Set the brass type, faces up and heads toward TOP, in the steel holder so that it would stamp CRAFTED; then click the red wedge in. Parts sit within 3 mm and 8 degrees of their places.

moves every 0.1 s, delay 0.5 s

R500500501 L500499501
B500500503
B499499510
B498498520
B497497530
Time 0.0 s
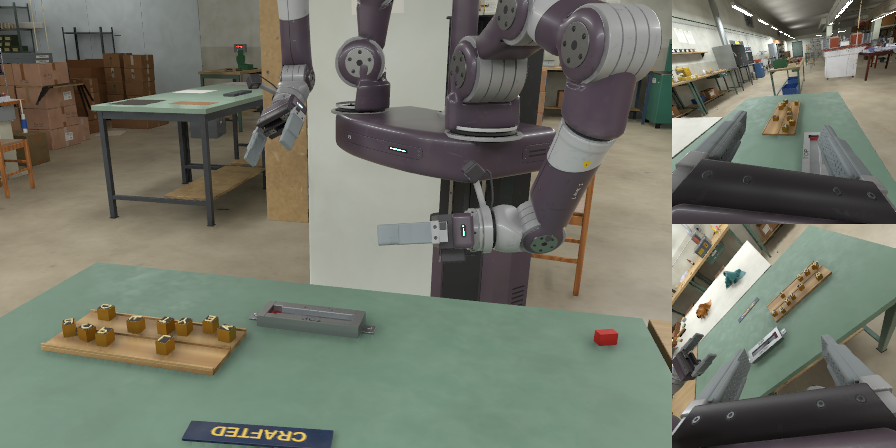C518 R467554536478557421426543551094e485453583 L515570456400508505507531595094e579501429

B496496540
B495496549
R500499501 B495495557
B494494565
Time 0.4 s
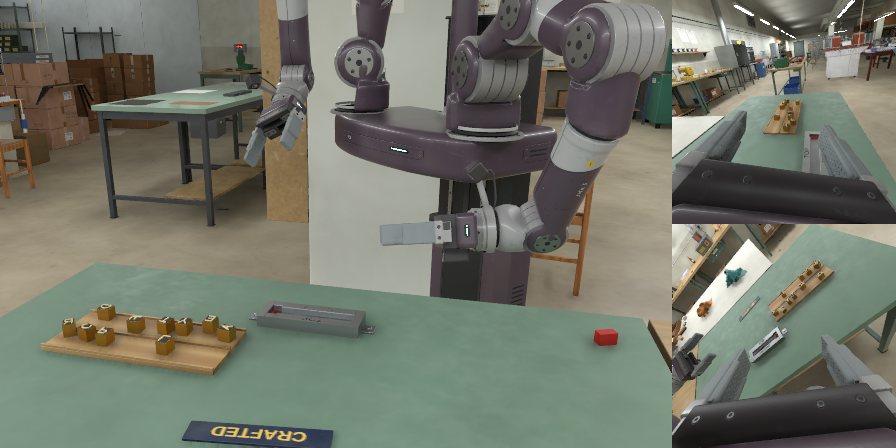C518 R467555535479557420425543550094e485453582 L517570455400508503506530595094e581501430

B494493571
B493493575
B493493579
B493493581
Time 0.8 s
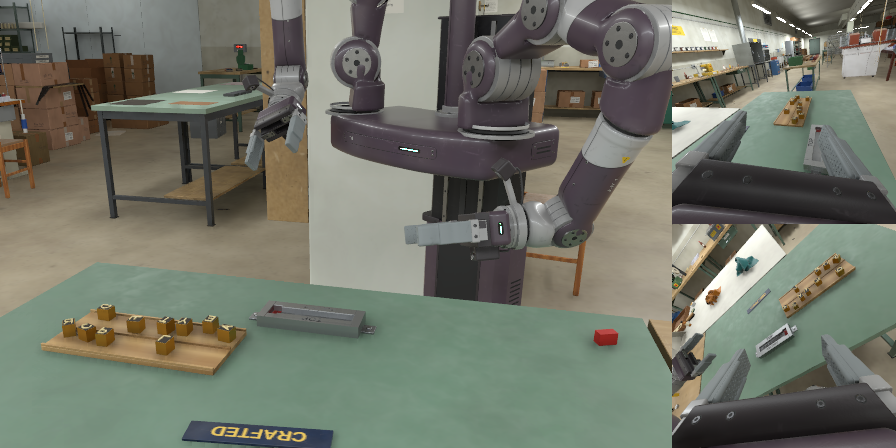C518 R471555525492557418418543538094e481453574 L532570454401508488491531595094e600501439

B492492582
B492492580
B493493579
B493493575
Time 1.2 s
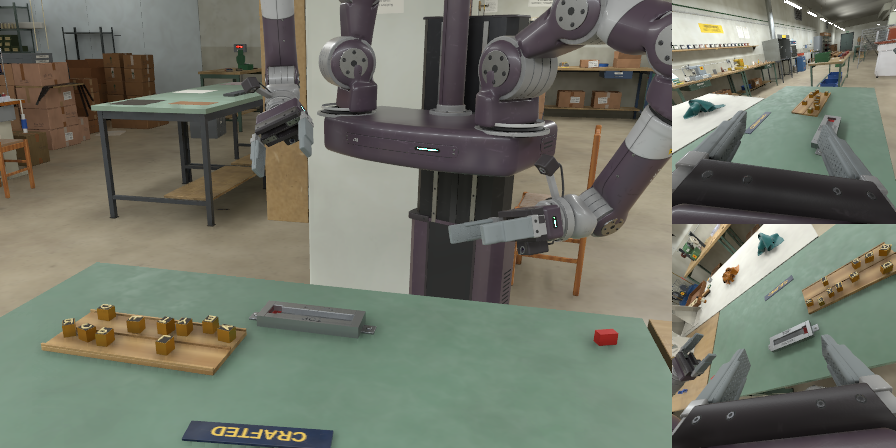C518 R477555514507557418412543522094e478453565 L550570456405508470473531591094e617501451

B493493572
B494494565
B495495559
B495495551
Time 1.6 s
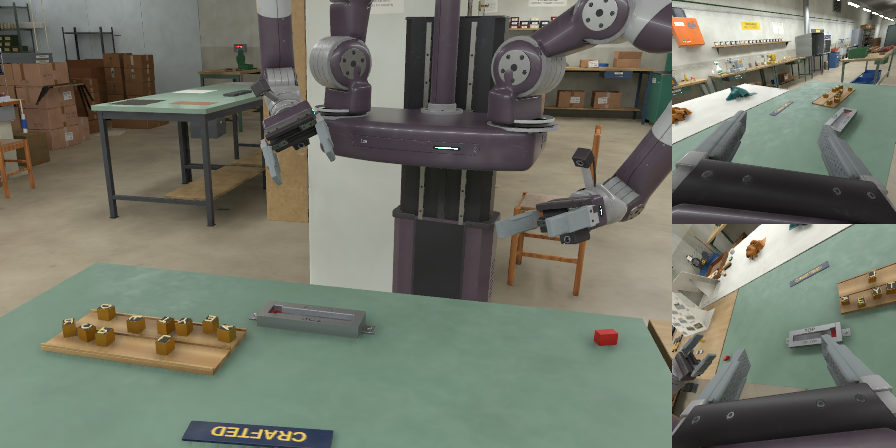C518 R489554501529557423410543498094e477453549 L576570464416507446450531581094e644501480

B496496541
B497497532
B498498523
B499499513
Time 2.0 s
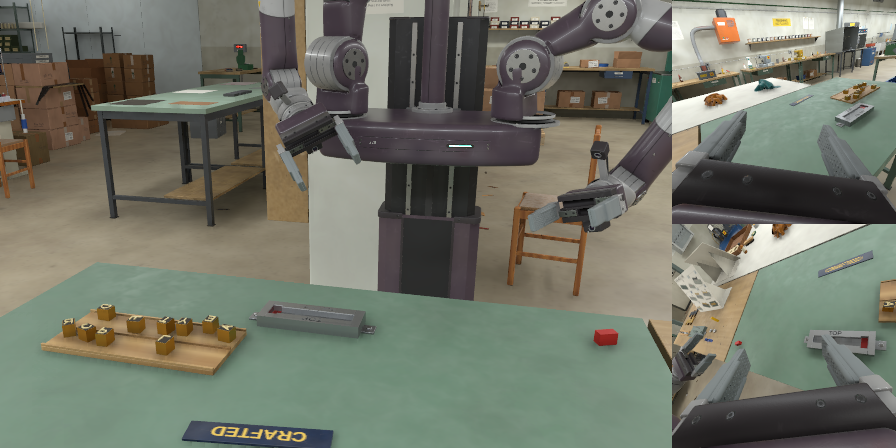C518 R500554494542557429411543482094e478453540 L591570473428508431436531571094e654501498

hold
hold
hold
hold
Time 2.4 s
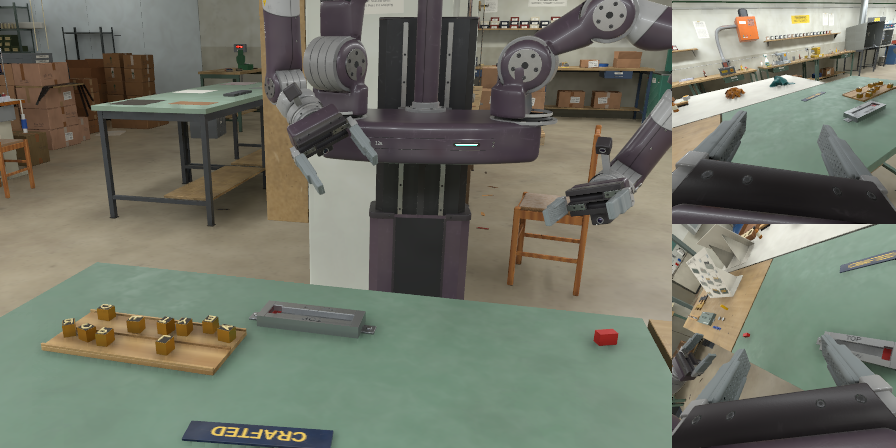C518 R506554490550557435414543471094e481453533 L600570480436508424429531563094e660501514

hold
R488503499503502504460
R474507496507504508460
R459511494511510513460
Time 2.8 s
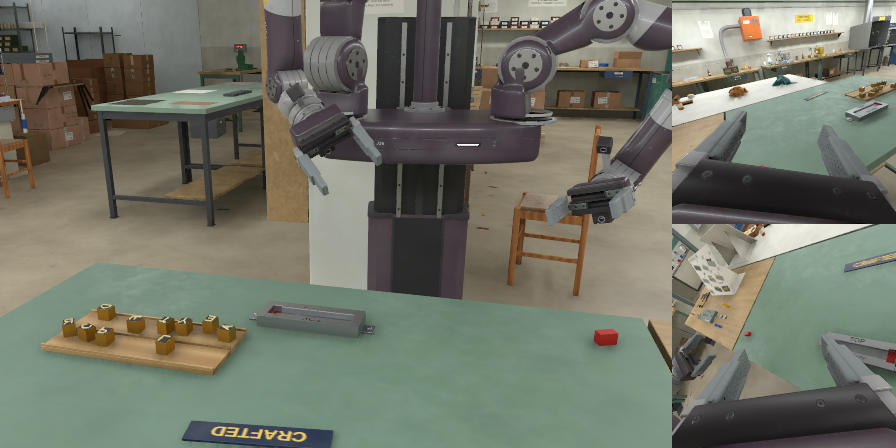C518 R507555490551557435415543470094e481453532 L601570481437508423428531562094e661501517

R446515492515517517478
R442516492518522519500
R445515493518525518500
R449513495518527516500
R455512497517527512500
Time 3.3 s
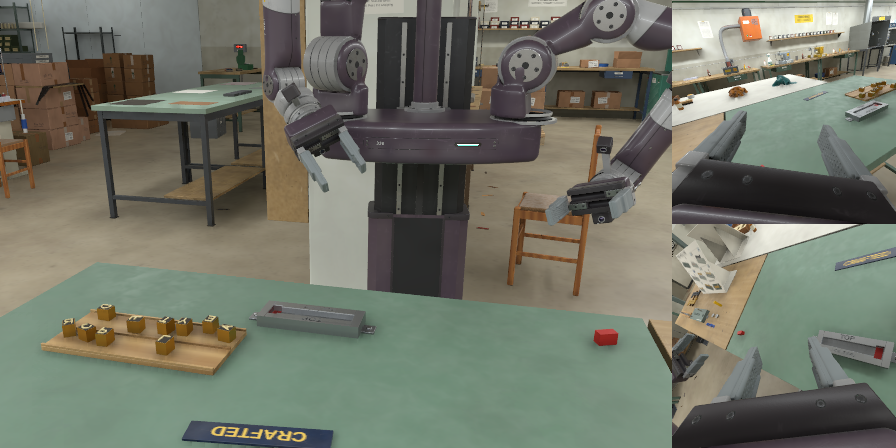C518 R501557489544565438411538477040e482451533 L601570481437508423428531562094e661501517

R459510498517528506500
R463509498516530501500
R465510498514532497500
R468510498512533494500e481508471
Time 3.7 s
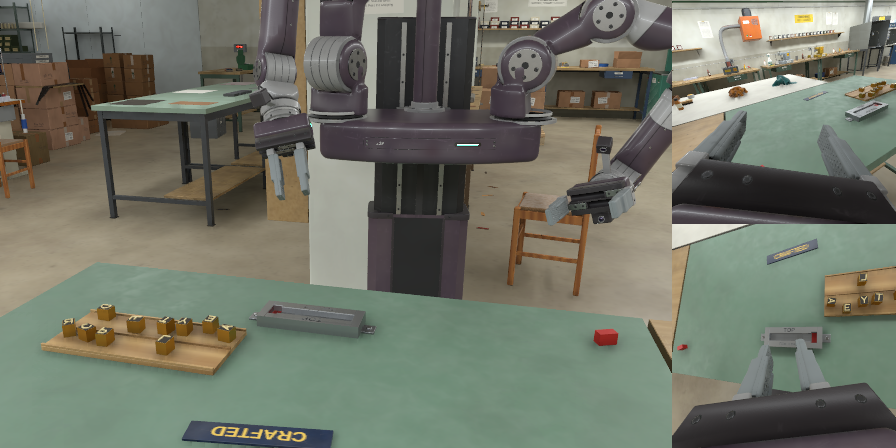C518 R477564486507586449402516513031e486449533 L601570481437508423428531562094e660501517

R469509497510534492500
R472508497508535490500
R474508498506534490500
R475508498504534490500
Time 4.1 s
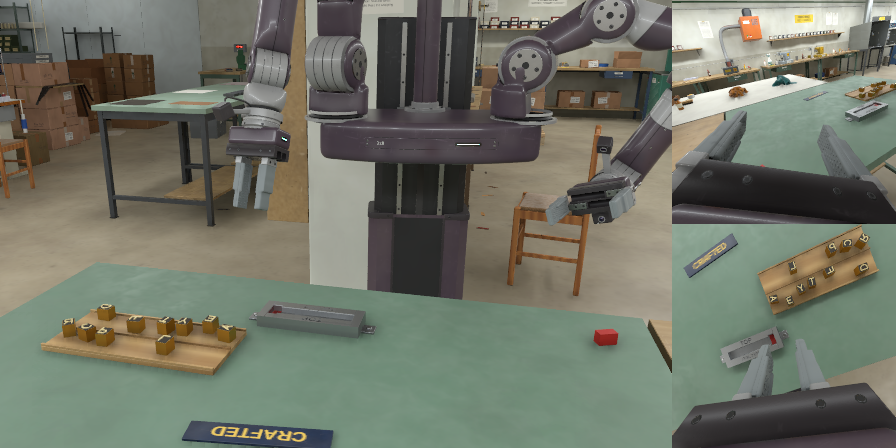C518 R461569485485595474416502554031e482451523 L601570481437508423428531562094e661501517

R476509497503534490500
R477509496502534490500
R478508496500534490500
R478508496499534490500
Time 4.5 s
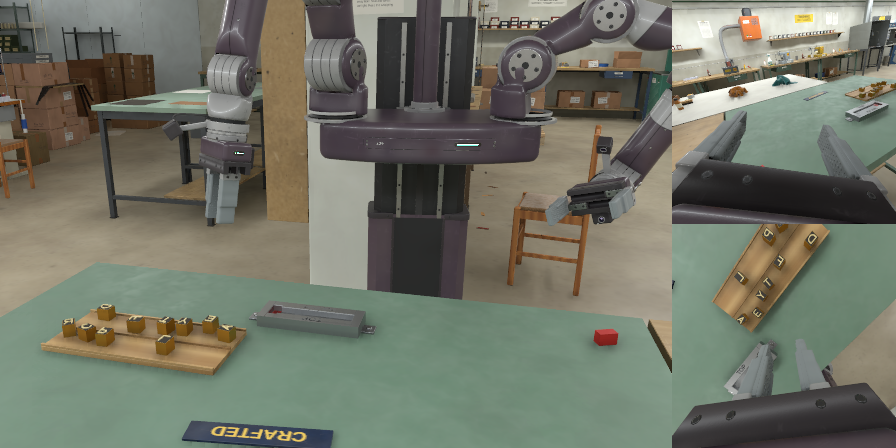C518 R448574484490599494452500588031e472456514 L601570481437508423428531562094e661501517

R479508495497534490500
R479508494496534491500
R479508494495534492500
R479509494494534493500
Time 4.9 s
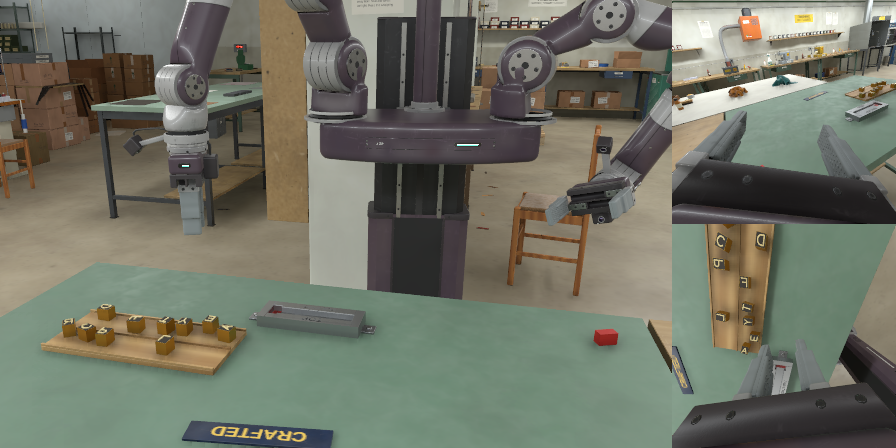C518 R440577483503600500495500600031e464462512 L601570481437508423428531562094e661501517

R479509494493534494500
R478508494493535494500
R478509494492534495500
R478510494491535497500
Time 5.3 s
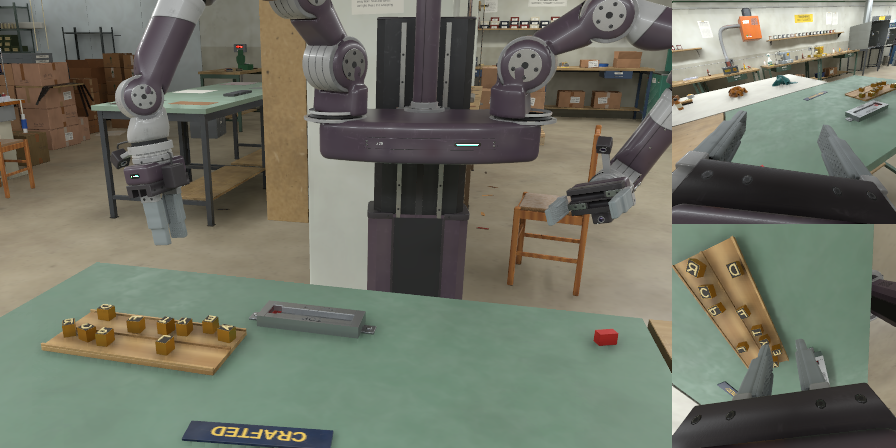C518 R429581480517598490551500586031e451471513 L601570481437508423428531562094e661501517

R478510494491535498500
R478511495491534499500
R477513495491534500500
R479515496492532501500
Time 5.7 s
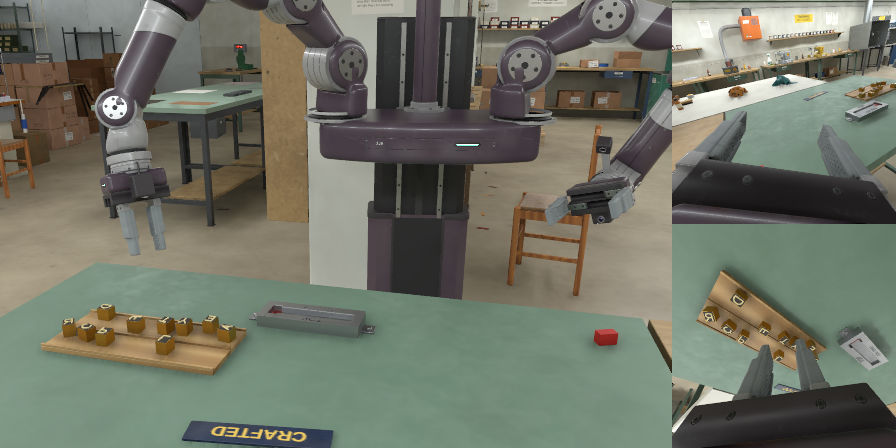C518 R421585477517595475583499555031e446475516 L601570481437508423428531562094e661501517

R485516498494524501500
R490515500497516502500
R495508501499508502500
hold
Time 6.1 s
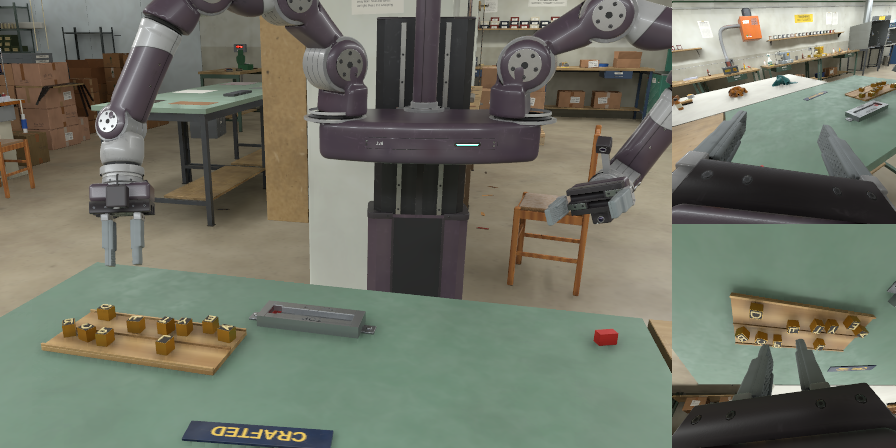C518 R411591474501590456600499501031e443482519 L601570481437508423428531562094e661501517

hold
hold
R501500500500500500500
R499504501
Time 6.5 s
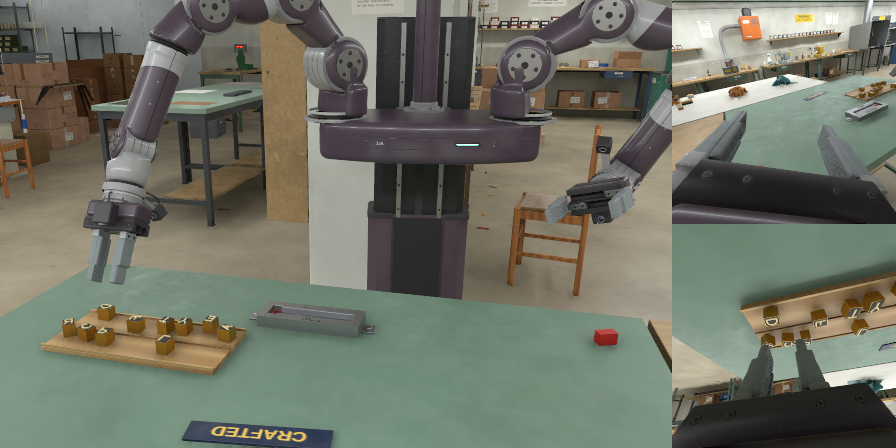C518 R405597473486587452596499471031e444488520 L601570481437508423428531562094e660501517

R497510501500498500500
R495516502
R495519502500498500500
R497519502
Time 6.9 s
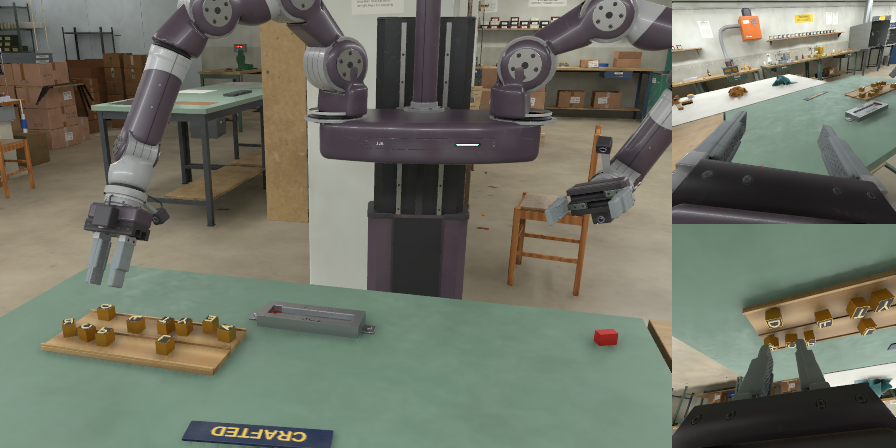C518 R404598473484586452595500469031e445488520 L601570481437508423428531562094e660501517

R499517501
R500511501
hold
R500500501
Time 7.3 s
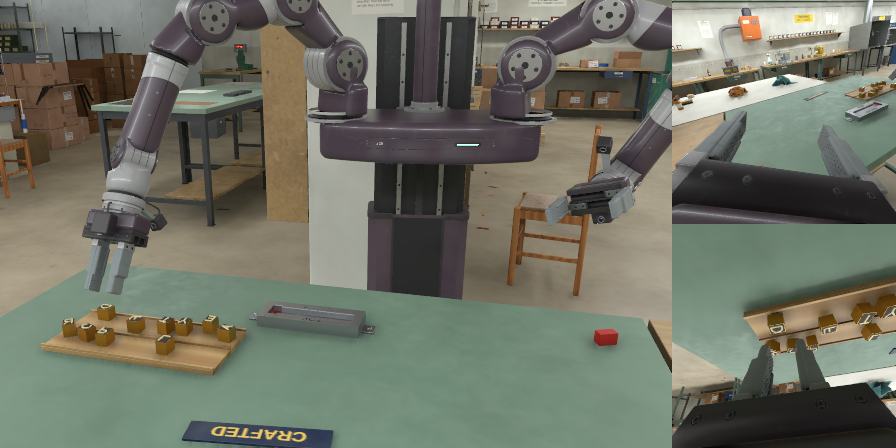C518 R403602473485586452595500470031e443492519 L601570481437508423428531562094e661501517

hold
hold
hold
R500499501500499500500
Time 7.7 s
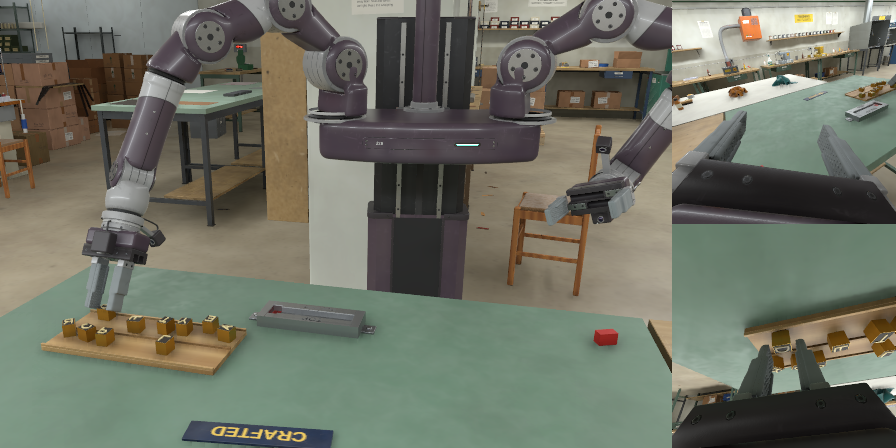C518 R402609474486586452596500471031e442500519 L600570481437508423428531562094e660501517

hold
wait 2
R501498501499500500468
hold
R500499500
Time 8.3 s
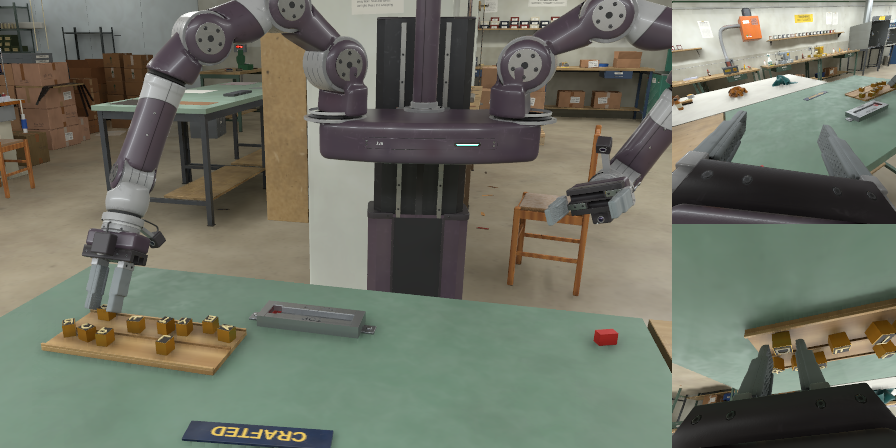C518 R402609474486586452596500472031e441500519 L601570481437508423428531562094e661501517

hold
R500494501
R500483501
R511476500500496500500
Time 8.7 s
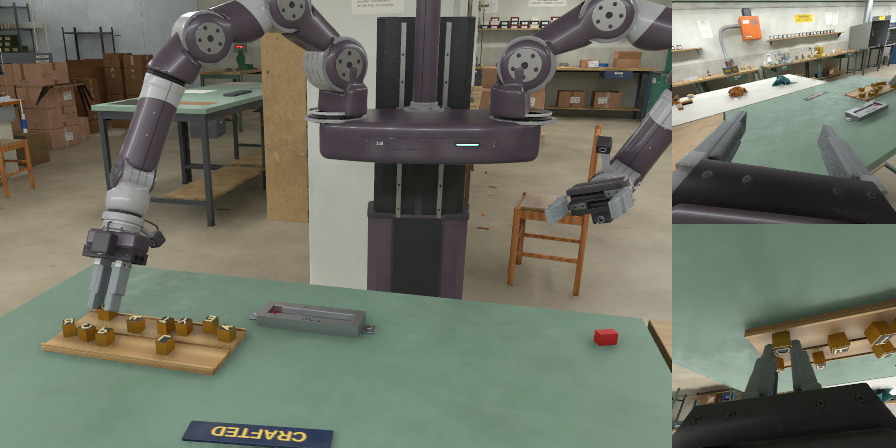C518 R403609474486586451596500472021e441500519 L601570481437508423428531562094e661501517

R529474499500488500500
R546479498500480500500
R557487498501475500500
R562493498501473500500
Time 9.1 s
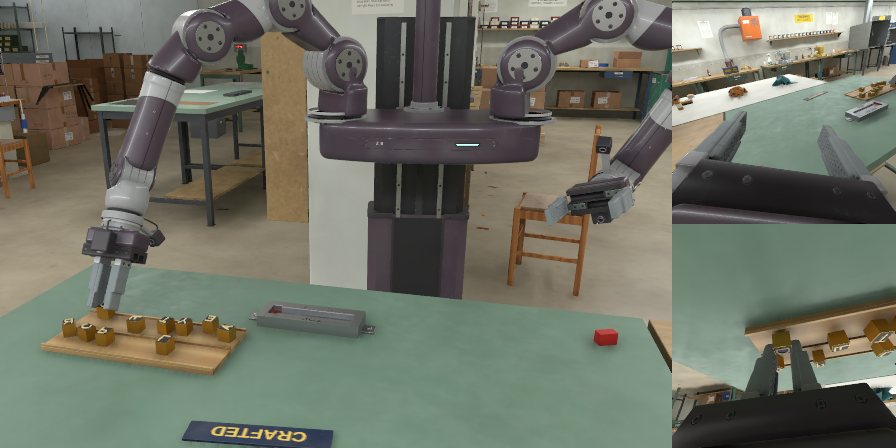C518 R402606474486586451596500472021e442497520 L600570481437508423428531562094e661501517

R562496497500472499500e516489493 Le499500500
R562497498500472499500
R563498499500472499500
R563499499500472499500
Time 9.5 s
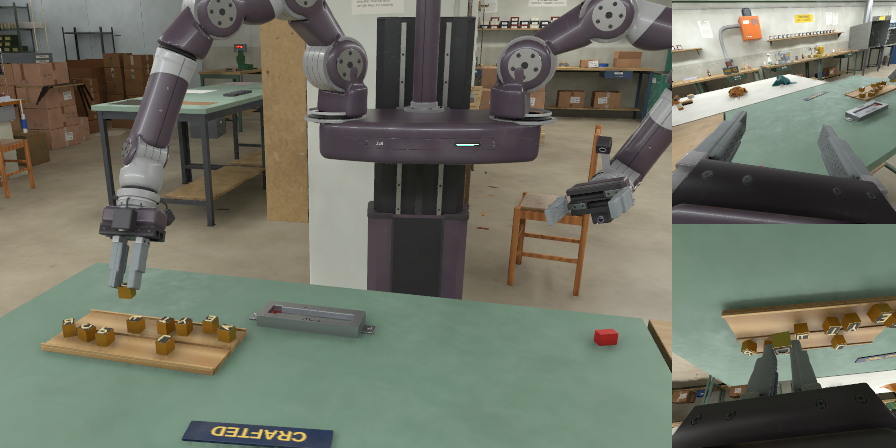C518 R416598473495586449600501492021e447489520 L601570481437508423428531562094e660501517

R563499499500472499500
R562500500500472499500
R563501501500472499500
R562502501500472500500
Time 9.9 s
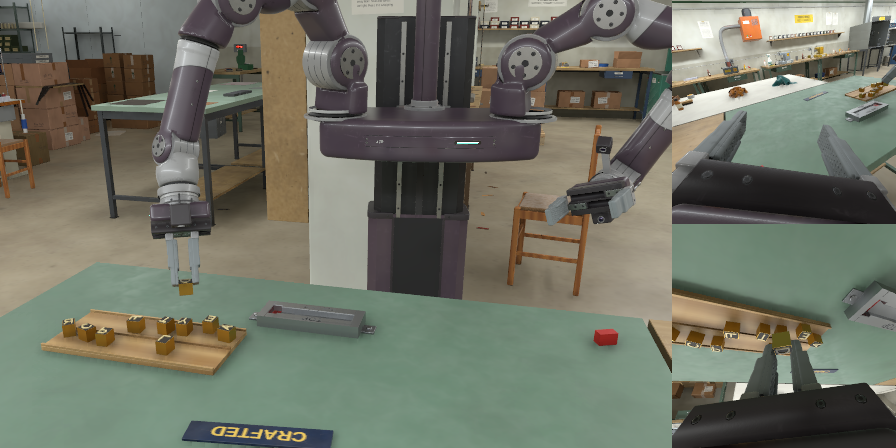C518 R445596471517587453593501536021e457483517 L600570481437508423428531562094e660501517

R562502501500472500500
R561503501499472499500
R558504501500473499500
R549506502500477499500
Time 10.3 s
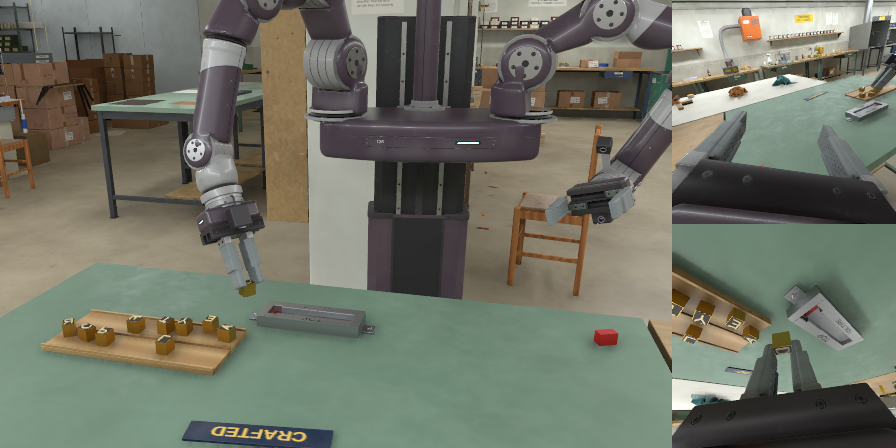C518 R471597470535587464572500570021e467482511 L601570481437508423428531562094e660501517

R534507502500485499500
R520506502499491499500
hold
hold
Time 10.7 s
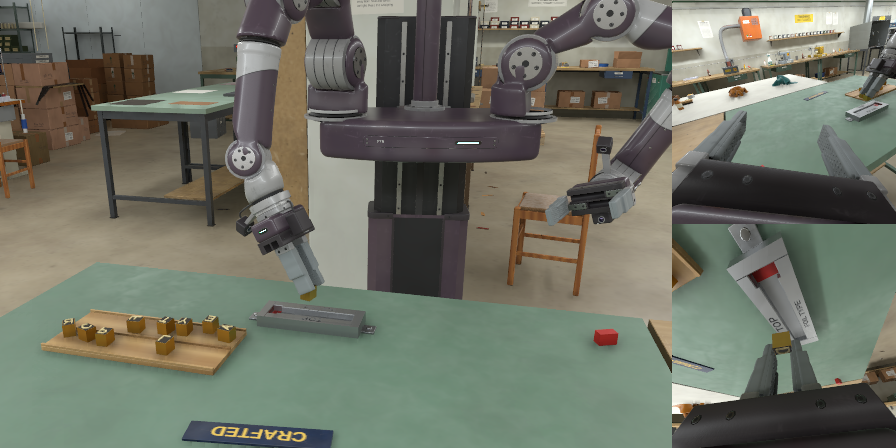C518 R493598470545587478543500590021e476483506 L601570481437508423428531562094e660501517

R499499501
hold
R499501500
R498506498
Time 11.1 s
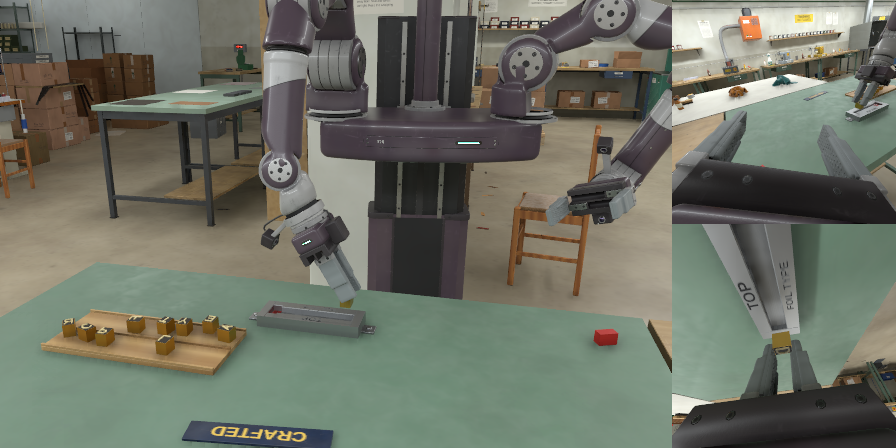C518 R506601470549586488524500597021e484486501 L601570481437508423428530562094e660501517

R498509498
R498509499
R499508501
R499506501
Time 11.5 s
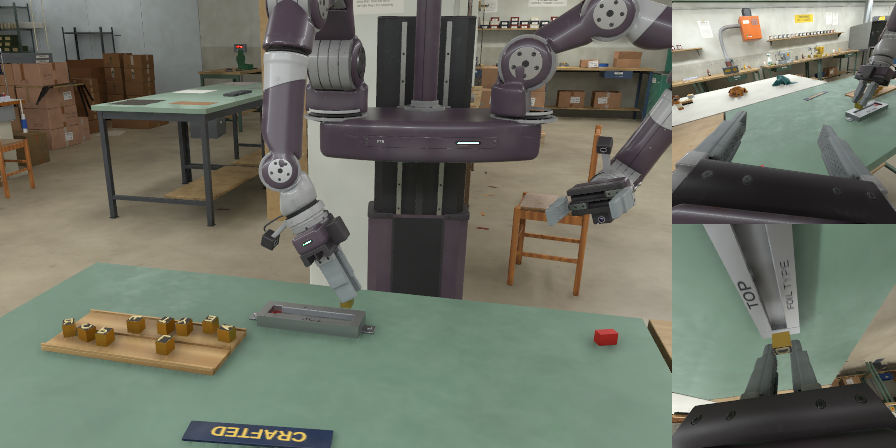C518 R506601470549586488524500597021e484486501 L601570481437508423428531562094e660501517

R500505502
R500504501
R500504500
R500503500
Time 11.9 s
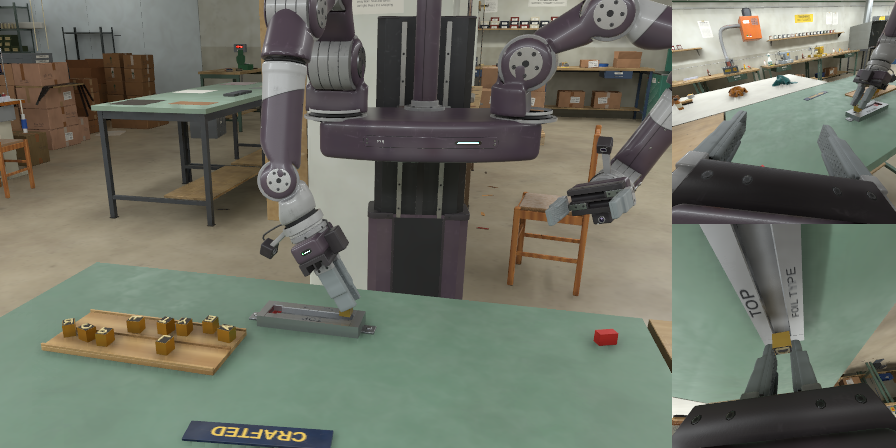C518 R505605469549586488524500597021e484490499 L601570481437508423428531562094e660501517

R501501500
R501500500
hold
R500500501
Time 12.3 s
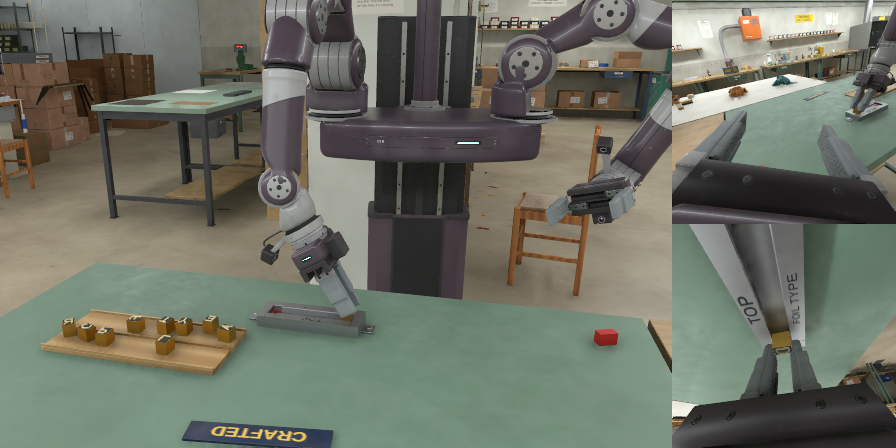C518 R506607469549586488524500597021e484492499 L601570481437508423428531562094e660501517

hold
hold
hold
R500500500500500500511
hold
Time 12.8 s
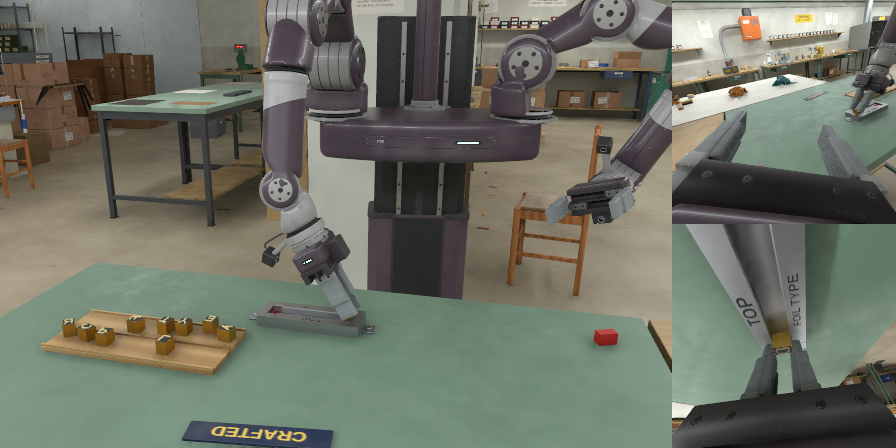C518 R506608469549586488524500597021e484493498 L601570481437508423428531562094e660501517

R500499501
hold
R499494501
R498485501
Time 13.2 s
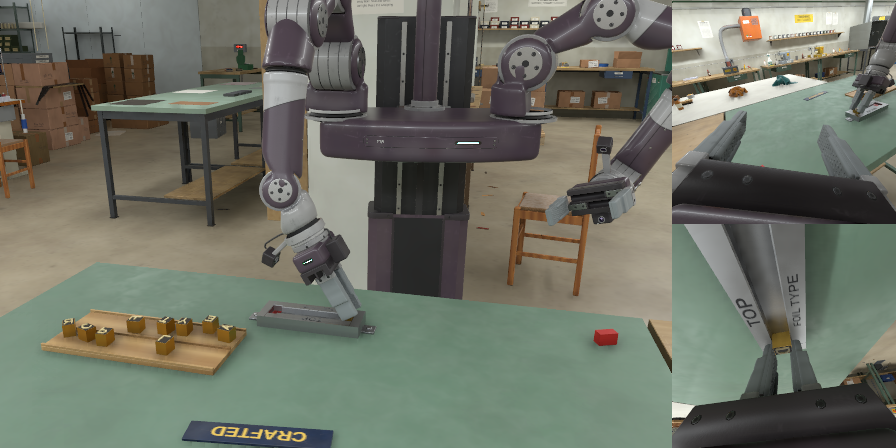C518 R506608469549586488524500597023e484493499 L601570481437508423428531562094e660501517

R486478500502500507500
R465479499505501517500
R452484497507501524500
R448491496507501526500
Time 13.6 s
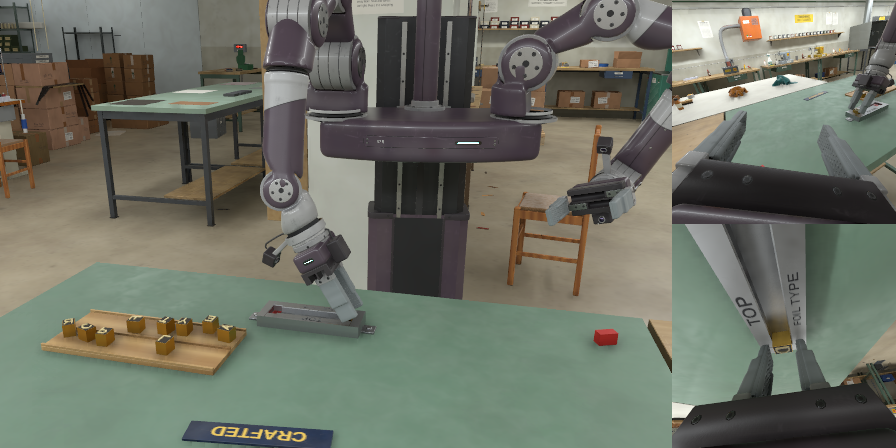C518 R506608469549586488524500597032e484492499 L601570481437508423428531562094e660501517

R449496496507501525500
R455499497506501523500
R461500497505501520500
R465501498504501518500
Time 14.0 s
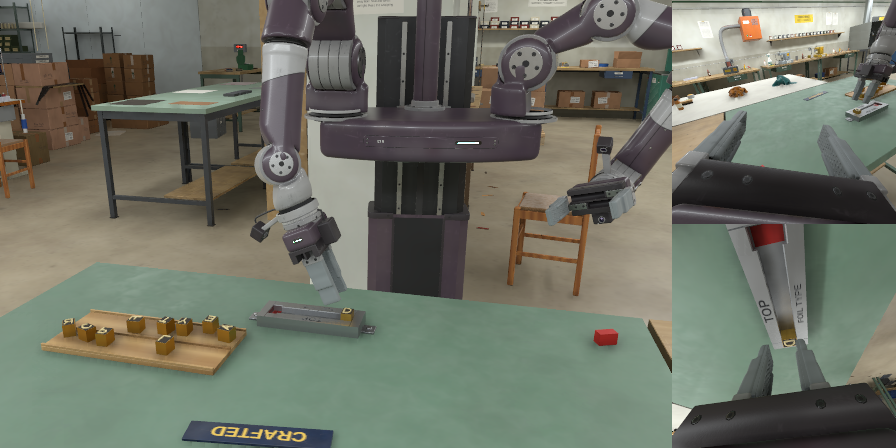C518 R494599469530595493525499597032e484480498 L601570481437507423428531562094e660501517

R462501498504501520500
R453502497506501524500
R446504496507501528500
R455507496506501524500
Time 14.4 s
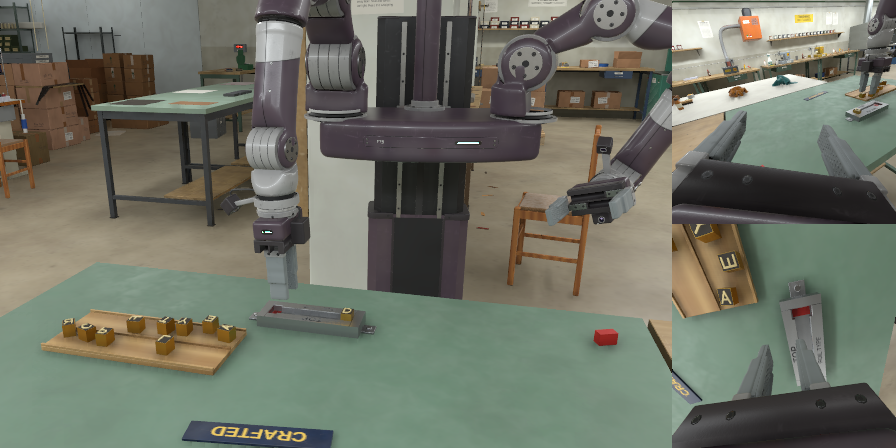C518 R475598467499600501527499596032e483476491 L601570481437508423428531562094e660501517

R471508497503500516500
R485505499501500509500
hold
hold
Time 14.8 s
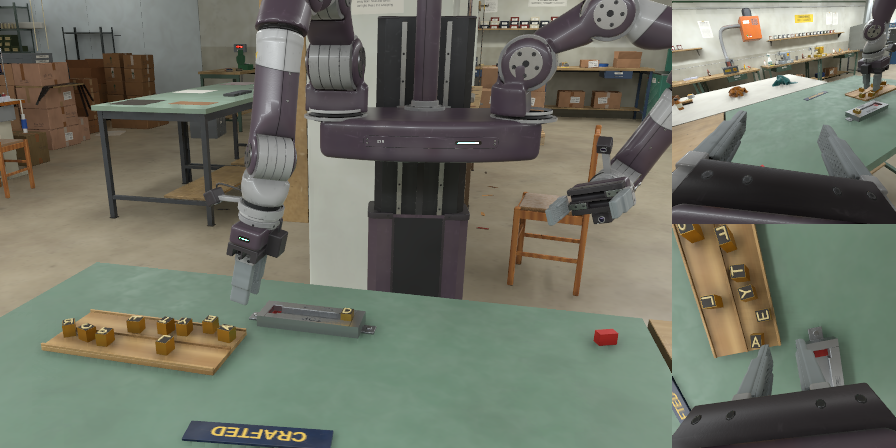C518 R456600466469594510528499596032e483483490 L601570481437508423428531562094e660501517

hold
R498507499500498500500
R497514498500496500500
R497516499
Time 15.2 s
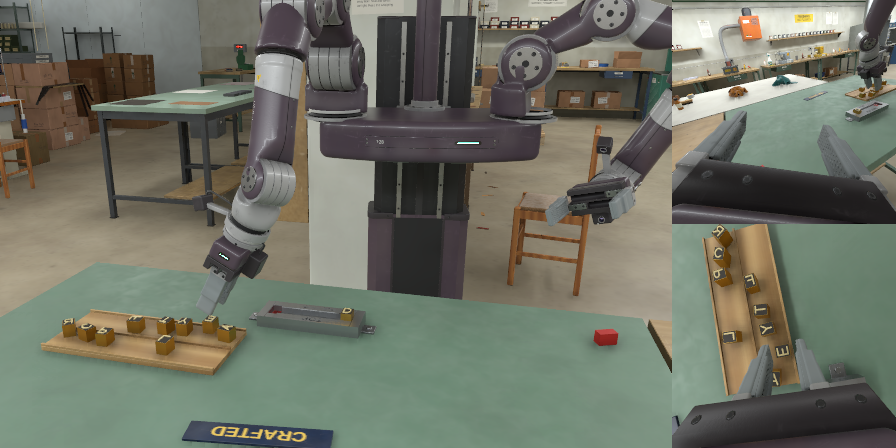C518 R449602465456589513528500596032e483489488 L601570481437508423428531562094e660501517

R499513500
R500508501
hold
hold
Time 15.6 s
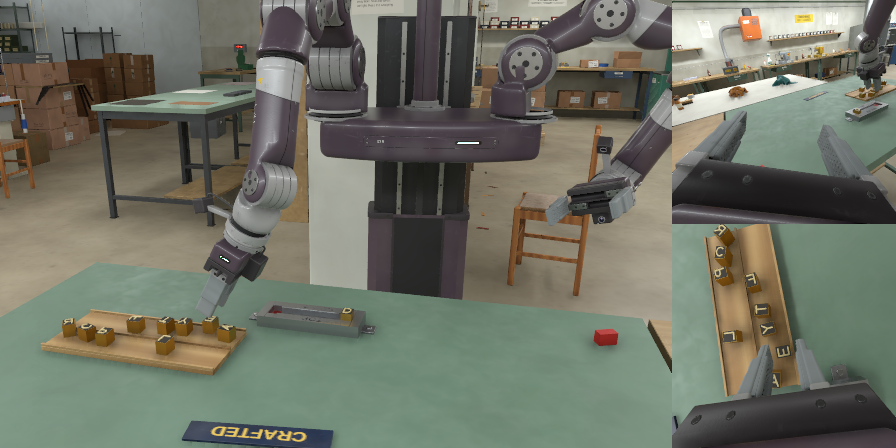C518 R448605465455588512525500597032e483492488 L601570481437508423428531562094e660501517

hold
R499499501500500500468
hold
hold
